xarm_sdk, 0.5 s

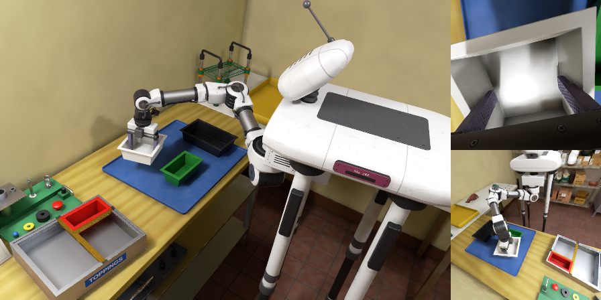R 773 -59 119, 1 1 -100, -99 -15 -1, 96. Base. Camera 70 1000 1039, 25 -77 -58, -92 -38 11
arm.set_servo_cartesian([772.7, -58.9, 118.8, -179.6, 0.3, -81.2])
arm.set_gripper_position(740)
base.move(0.0, 0.0, 0.0)

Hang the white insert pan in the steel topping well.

arm.set_servo_cartesian([740.5, 42.9, 158.9, -179.5, 0.2, -65.1])
arm.set_gripper_position(779)
base.move(-0.1, 0.0, 0.0)
